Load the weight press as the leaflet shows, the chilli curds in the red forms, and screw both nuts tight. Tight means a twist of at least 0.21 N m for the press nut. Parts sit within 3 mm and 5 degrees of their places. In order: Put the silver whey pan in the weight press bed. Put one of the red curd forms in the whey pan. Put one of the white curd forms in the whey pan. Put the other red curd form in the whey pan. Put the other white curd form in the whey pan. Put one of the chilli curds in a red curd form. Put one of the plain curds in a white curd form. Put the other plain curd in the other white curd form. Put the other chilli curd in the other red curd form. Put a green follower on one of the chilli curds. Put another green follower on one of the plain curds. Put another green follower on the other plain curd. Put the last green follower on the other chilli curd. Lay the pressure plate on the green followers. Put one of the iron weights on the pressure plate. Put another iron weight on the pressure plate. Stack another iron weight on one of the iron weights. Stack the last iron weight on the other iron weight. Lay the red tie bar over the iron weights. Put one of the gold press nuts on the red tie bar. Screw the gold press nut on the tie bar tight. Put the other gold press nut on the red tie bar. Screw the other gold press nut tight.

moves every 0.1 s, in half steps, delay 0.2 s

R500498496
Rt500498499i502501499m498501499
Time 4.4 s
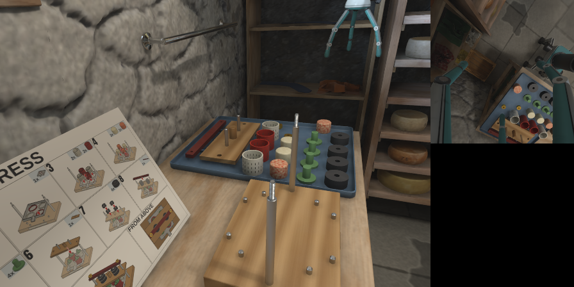C526 R620546526500600500468500405175t500404700i583548700m417548700e707482497

Rt500490495i509505495m491505495
R502496498t500480489i517510489m483510489
R502496498t500477486i520512485m480512485
Rt500483489i516509488m484509488
Rt500491494i509505493m491505493
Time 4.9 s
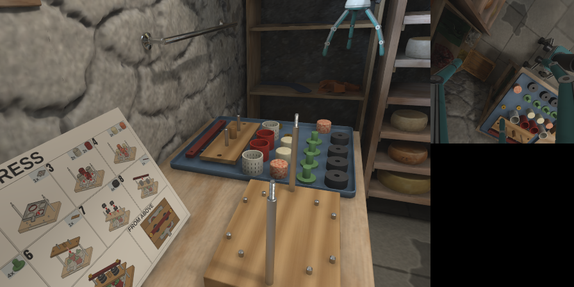C526 R620546526500600500468500405175t500384689i599557689m401557689e707482497

hold
hold
hold
B500504500
B500516500
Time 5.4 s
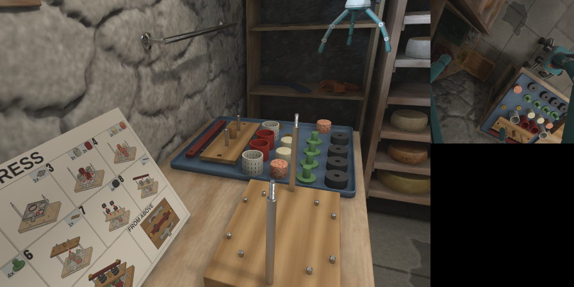C526 R620546526500600500468500405175t500375683i608562683m392562683e708482497

B500532500
B500547501
B500557501
B500561501
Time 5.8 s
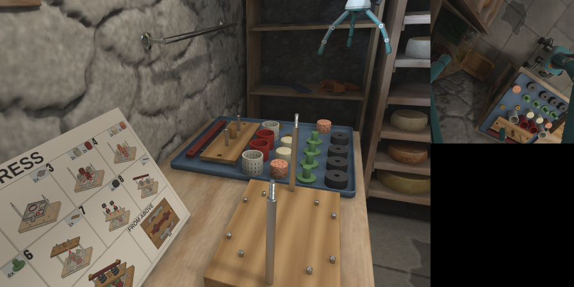C526 R619547520500600499468499405175t500375683i608562683m392562683e704482487

B500559500
B500552500
B500542501
B500528501
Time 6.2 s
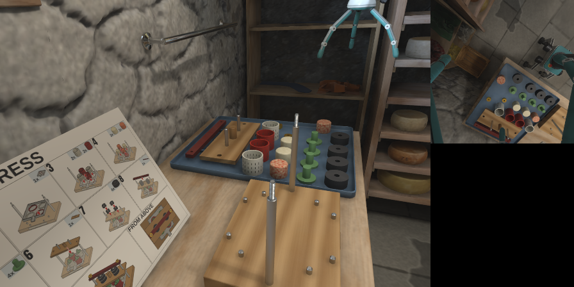C526 R609545493501600501468501405175t500375683i608562683m392562683e696482463

B500512500
hold
hold
hold
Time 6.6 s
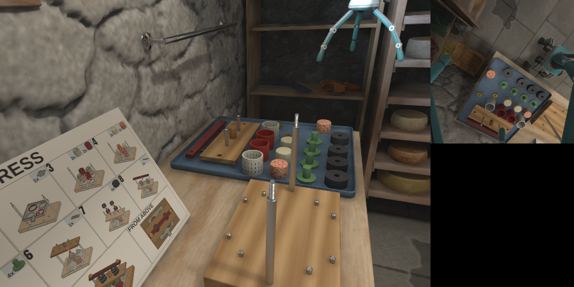C526 R606545483501600500468501405175t500375683i608562683m392562683e693482456

hold
hold
hold
hold
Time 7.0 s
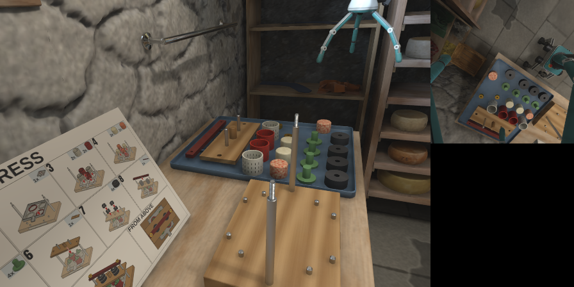C526 R607547487500600499468499405175t500375683i608562683m392562683e693482457

hold
hold
hold
R491498483500502500500t500502501 B500500500
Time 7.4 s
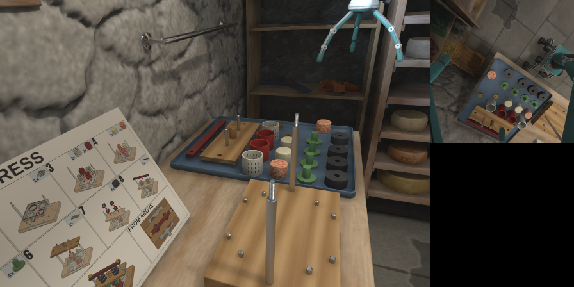C526 R606546485500600500468500405175t500375683i608562683m392562683e693482456

R478500465t500509505i489494506m511494506
R456500435502508500500t500502501i498499501m502499501
R437502412502512498500t500505502i492495504m508495504
R422504393502516498500t500499499i502501498m498501498
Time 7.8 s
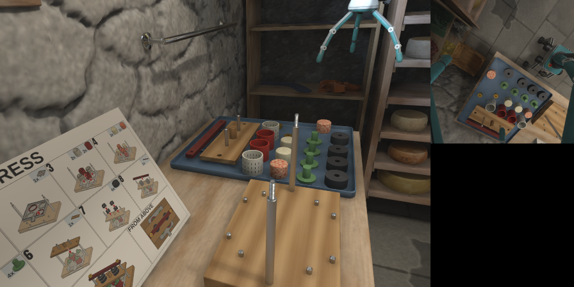C526 R604546482500600500467500406175t500381686i602559686m398559686e692482457

R413506383500518498500t500500499
R411506379500518500500
R409508376500520500500
R411508377500520498500
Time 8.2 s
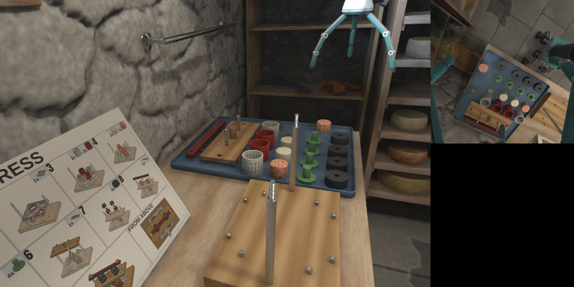C526 R592547466502600501459502409175t500380685i603559685m397559685e680487464

R411508377500522498500
R413512375500522498500
R415514373500524500500e359556516
R419518371502524498500e357552508
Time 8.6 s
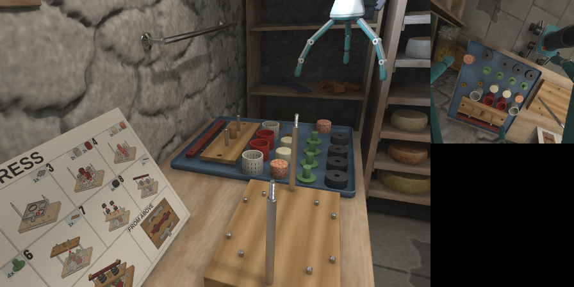C526 R578549447503600502449503414175t500381685i603559684m397559684e659498470

R421520371502526498500e356544498
R424522369502526498500e358528490
R426526367500526498500e363506482
R430528368500526500500e371486476
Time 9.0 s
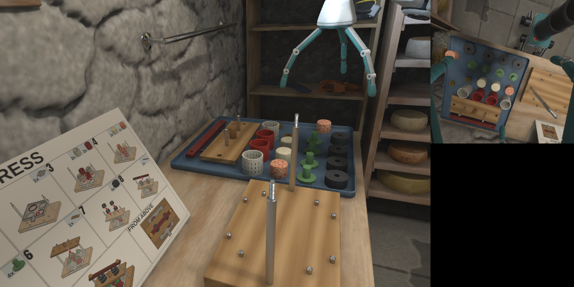C526 R565552427504600502438504422175t500381685i603559684m397559684e634506470

R432530368500526500500e376476471
R434534370502526500500e376478463
R436536370502526498500e371492450
R436538368502526498500
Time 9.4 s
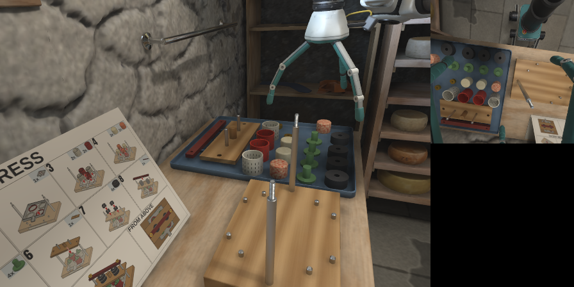C526 R553557406505600502428505431175t500381685i603559684m397559684e611503465

R438538368500526498500
R438540366500526500500e384512425
R440542366500526500500e390498421
R442542366502524500500e393498412
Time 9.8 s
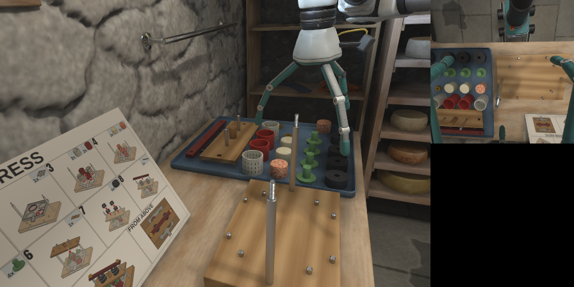C526 R543564386508600503418508443175t500381685i603559684m397559684e590505454

R442544368502524500500e401510408
R444546368502524500500e408524400
R444548366500526500500e416528397
R446548367500524500500
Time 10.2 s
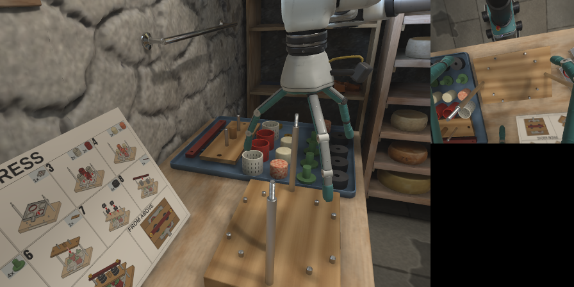C526 R533571365509600503411509455175t500381685i603559684m397559684e572505438

R446548367500524500500
R446546367500522500500
R446548369502522498500
R446548369502522500500
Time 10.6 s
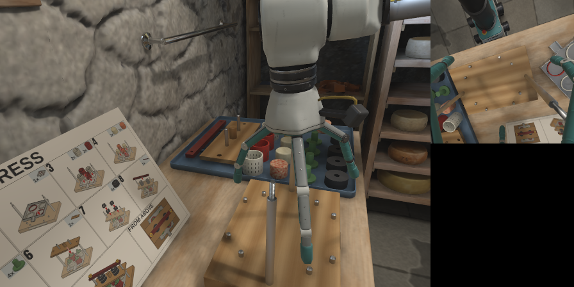C526 R524579344510599502406510467175t500381685i603559684m397559684e560510420

R444548368500522500500
R446550367500520500500
R446550369500518500500e472520360
R448550371502518500500
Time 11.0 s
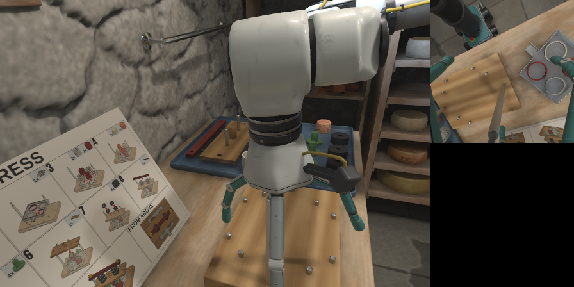C526 R516587323512599502403512479175t500381685i603559684m397559684e552515398

R449548379500516502500
R458544397
R468536424
R483526453
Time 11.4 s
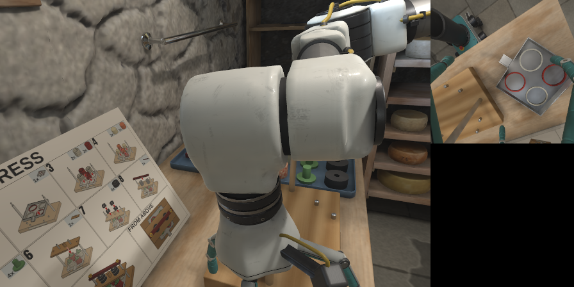C526 R507595303513599502402513488175t500381685i603559684m397559684e550518375

R493516476500500502500
R498506492
hold
hold
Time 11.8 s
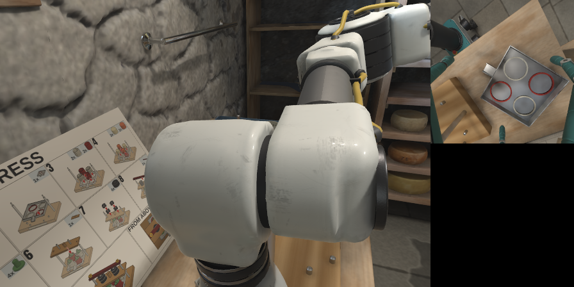C526 R504599295513599501401513490175t500381685i603559684m397559684e551519367

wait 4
R504496500
hold
hold
hold
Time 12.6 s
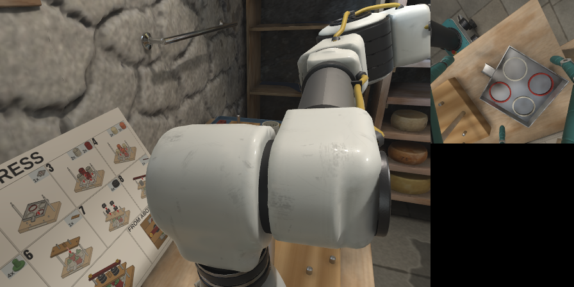C526 R504599295512599501401512489175t500381685i603559684m397559684e551519368

R502508502
R502518504
R504534504
R504542502
R504542500
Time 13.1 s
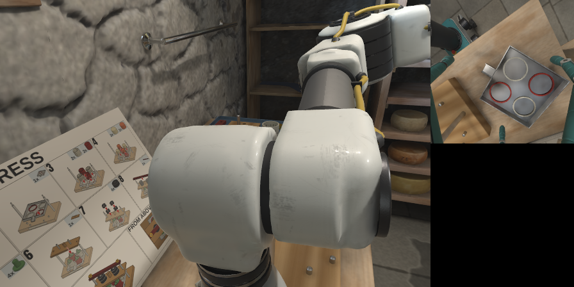C526 R504601296512599501401512489175t500381685i603559684m397559684e551520368

R502534500t500503502i498499502m502499502
R502522500t500509506i493496506m507496506
R502514500t500512508i490494508m510494508
Rt500511508i488493510m512493510
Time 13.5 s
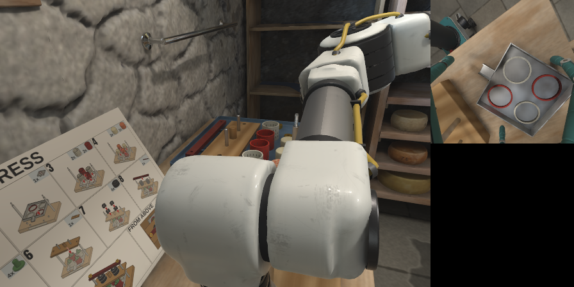C526 R504608296512599501401512490175t500383686i602559685m398559685e552524367

Rt500512508i499500500m511494508
Rt500512506m500501499
Rt500513504
Rt500512502
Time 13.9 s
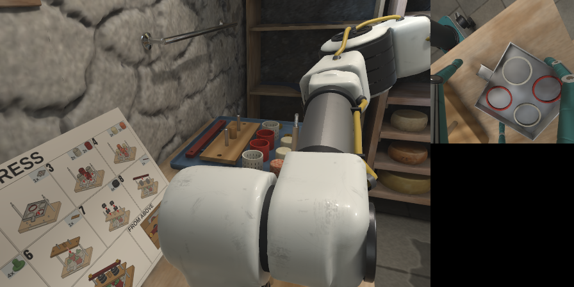C526 R504609296512599501401512489175t500399697i597555691m405553693e552524367

Rt500511500
Rt500501500i497499501m503499501
Rt500503502i491495505m510494505
Rt500509504i483491508m518490508
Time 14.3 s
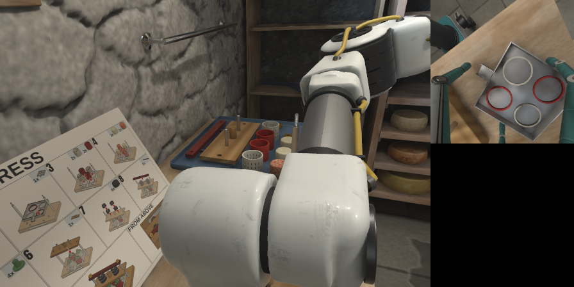C526 R504609296512599501401512489175t500415700i597556689m404555691e552524367

Rt500516504i477488509m523487509
Ri478489508m523489508
hold
hold
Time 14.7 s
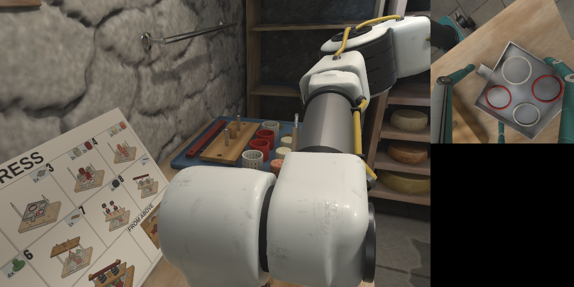C526 R504609296512599501401512489175t500426704i595551691m406549693e552524367

Ri478494507
hold
hold
hold
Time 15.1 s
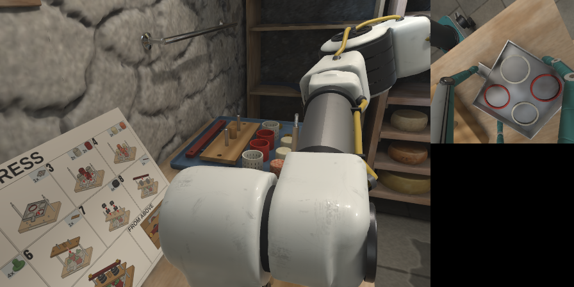C526 R504609296512599501401512489175t500428704i595548691m407546693e552524367

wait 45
R502482498e496484500
R502460498
R502422500500502500500
R502390502
R504366504500506500500
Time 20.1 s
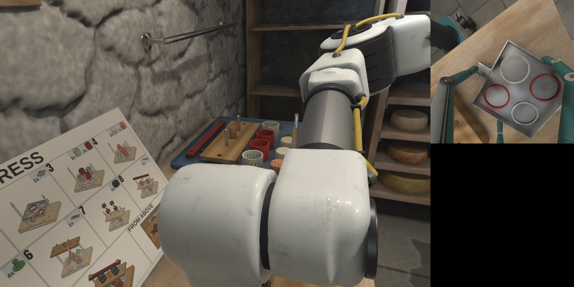C526 R504606296512599501401512490175t500428704i595548691m407546693e551521368

R506354508500508500500e484430527
R509348513500510500500e486426531
R511346521500510502500e488426535
R514348529500512500500e492408542
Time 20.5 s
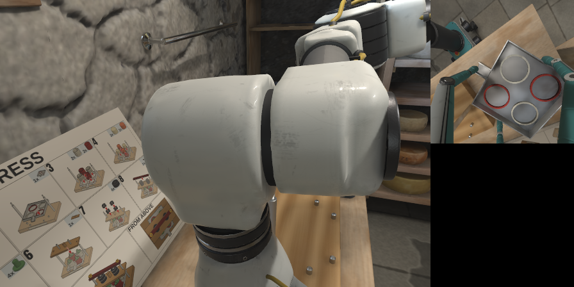C526 R504586297513599501401513493175t500428704i595548691m407546693e549511372

R518352535500512500500e495398546
R521356545500514500500e501396556
R527360556500512500500e508392567
R534372572500514500500e513402581
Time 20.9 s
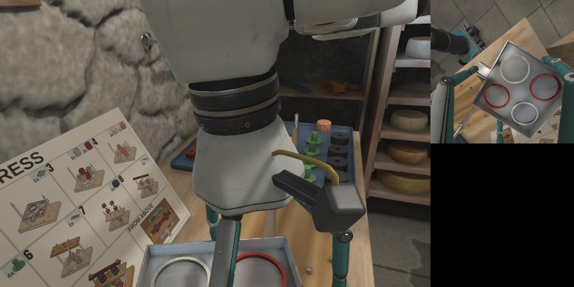C526 R506563301512599500401512499175t500428704i595548691m407546693e548496380

R541384589500514500500e522416595
R548404605500514500500e533422612
R553426617500514500500e543432623
R559446628500514500500e550448629
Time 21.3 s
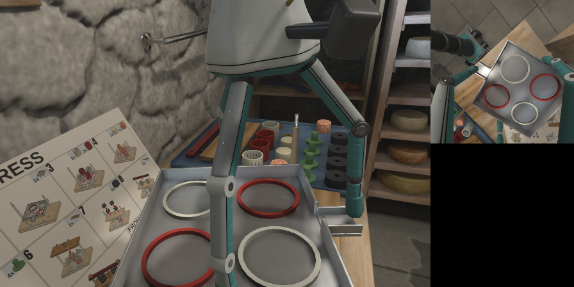C526 R511543313512599499401512507175t500428704i595548691m407546693e551482394

R562462630500514500500e558470634
R566480632502514500500e564486632
R569498628502514498500
R567530618502514498500
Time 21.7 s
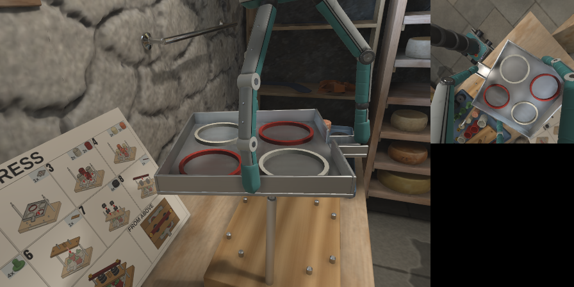C526 R520535333511599497402512514175t500428704i595548691m407546693e559475416

R564560602500514498500
R555594579500514500500
R547616559500514500500
R536632540502514500500
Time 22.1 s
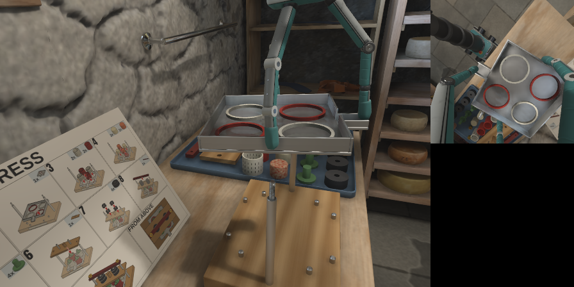C526 R530540352512599497403512522175t500428704i595547691m407546693e570480434

R527640526502512500500
R517644517502512500500
R513644511500510502500e517594517
R510642507500510502500
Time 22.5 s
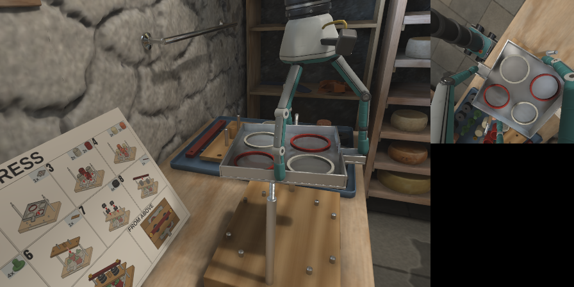C526 R535562359512599496405513529175t500428704i595548691m407546693e574493441

R508634504500510502500
R506614500
R504588500
R502556498
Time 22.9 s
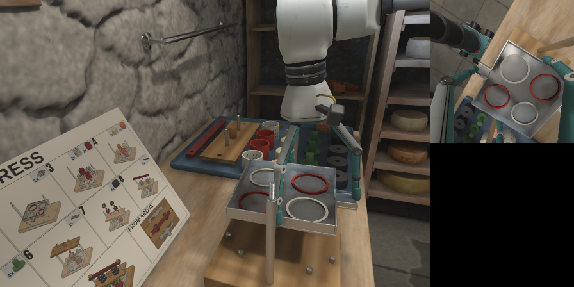C526 R537585361512599495407513535175t500428704i595548691m407546693e576507442

R502528498
R500510496
hold
hold
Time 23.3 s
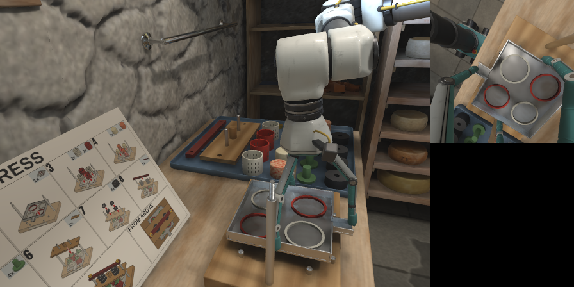C526 R537594361512599495407513536175t500428704i595548691m407546693e577511442

hold
hold
hold
hold
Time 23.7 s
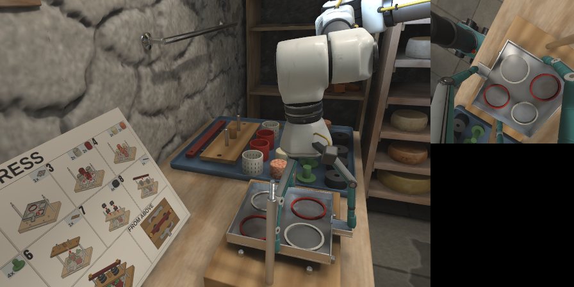C526 R537595361512599495407513536175t500428704i595547691m407546693e577511442

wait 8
R502496498
hold
hold
hold
hold
hold
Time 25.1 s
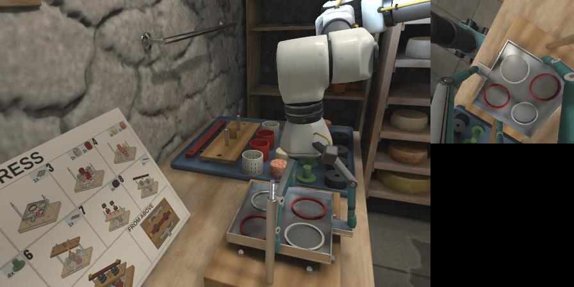C526 R537595361512599495407513536175t500428704i595547691m407546693e577511442

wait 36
R500498500502500502500
R500502502502498504500
R500510502
R502520500
R502524498
R502526498
R500516498
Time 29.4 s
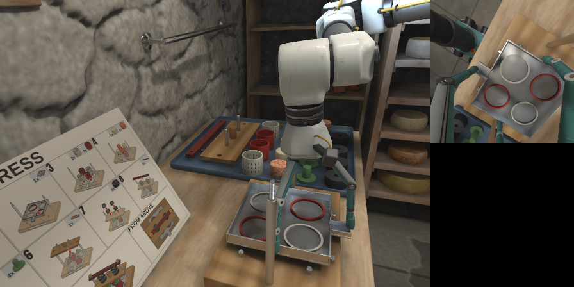C526 R537597362510599496407511535175t500428704i595547691m407546693e577513442

hold
hold
hold
hold
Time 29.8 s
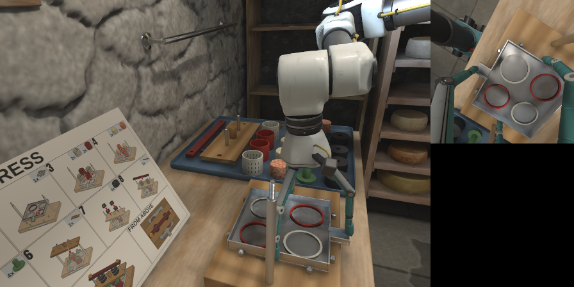C526 R537600362510599496407511535175t500428704i595547691m407546693e577514442

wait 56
Ri479494507m521493507
R502496496t500495499i483496506m517496506
R504494496t500476492i494502501m505503500
Rt500459484i505509495m493510493
R504488496t500462483i508510493m490512491
R502474498t500478489i508511493m490512491
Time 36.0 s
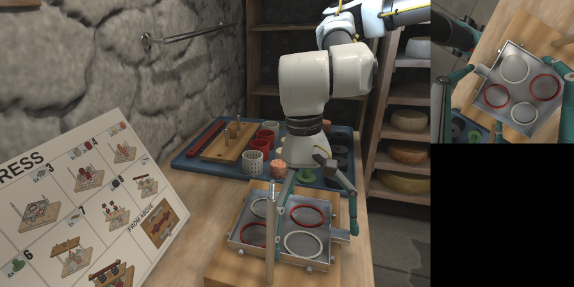C526 R537600362510599496407511535175t500403696i596551690m405549691e577514442

R502460504i504505497m495507496
R500444534502492500500m500502499
R498436570502484502500t500503502i497498502m504498503e539448546
R496436606500474502500t500509506i492495506m509495507
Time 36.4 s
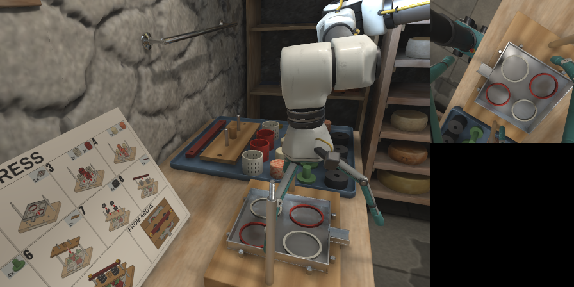C526 R537595363510599496407511534175t500382685i603560684m396560684e578511443

R495442626500468504500t500512508i490494508m511494509
R496456638500462504500t500513509i490494509m510494509
R496470644500460504500t500511508i491495508m509494508
R497482646500458504500t500511506i490494507m510494507
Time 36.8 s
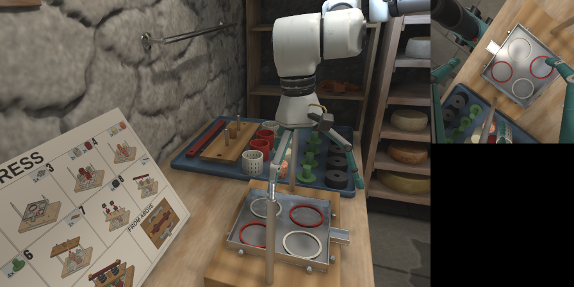C526 R536586381508600497402509519175t500394694i594554692m407554693e589504453

R497490648502456504500t500513503i488493505m511493504
R499496648502456504500t500513501i488493503m511494502e588486543
R499500648502454506500t500512500i491495501m510494500e584488537
R499502648502454506500t500511500i491495500m510494500e582490533
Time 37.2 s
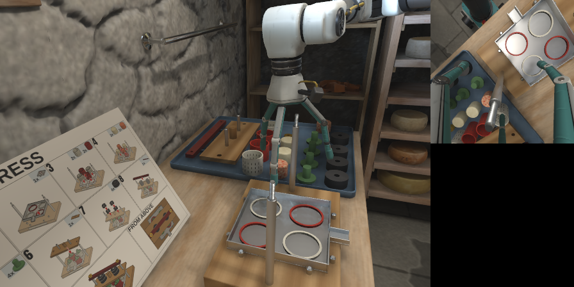C526 R535584405506600498400506495168t500411700i579546700m421545700e603502462

R499506648502454506500t500511500i491495500m510494500e578496529
R501506648502456504500t500511500i491495500m510494500e567498522
R501508648502456504500t500511500i491495500m510494500e561498518
R501508648500458504500t500511500i491495500m510494500
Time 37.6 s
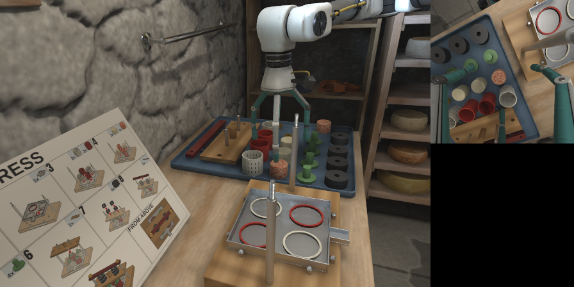C526 R534585429504600500404503471139t500426700i568539700m434538700e615500466

R501512648500460506500t500511500i491494500m510494500
R499514646502464506500t500511500i491494500m511494500
R500514638502468504500t500511500i491494500m511494500
R499514616502476502500t500512500i490495500m511494500
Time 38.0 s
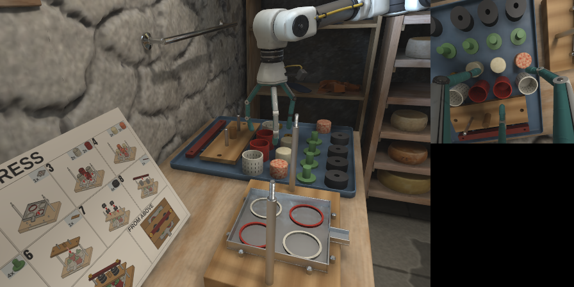C526 R534587453501600499413501450110t500441700i556532700m447530699e623500468

R501514588502484502500t500512500i490495500m511494500
R501512552t500510500i490495500m510495500
R503508524t500505500i490494500m504498500
R502504506i499499500m502499500
